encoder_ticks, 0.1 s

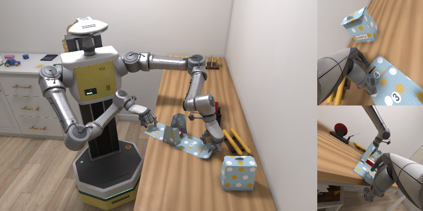R joints 66 6 -96 124 -9 -102 95, 407 210 831, 43 25 -87, 75 43 50, 38, tips 13 13 128, 16 88 129, 7 47 80, -11 43 71. L joints 70 71 -74 98 68 -67 63, 706 388 844, -20 -5 -98, -95 -25 21, 27, tips 15 -21 122, 17 -81 123, 7 -47 80, -11 -43 71. Torso joints 591. Base. Camera 1357 -180 1643, -76 35 -55, 43 90 -1
2798,2118,960,3458,1947,892,3130,38,13,13,128,16,88,129,7,47,80,-11,43,71,2845,2855,1202,3165,2823,1291,2768,27,15,-21,122,17,-81,123,7,-47,80,-11,-43,71,591,0,0,2048

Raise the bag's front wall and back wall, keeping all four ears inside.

2798,2120,963,3446,1950,906,3130,38,13,13,128,16,88,129,7,47,80,-11,43,71,2852,2852,1192,3155,2829,1298,2763,27,15,-20,122,16,-81,123,7,-47,79,-11,-43,72,590,0,0,2048
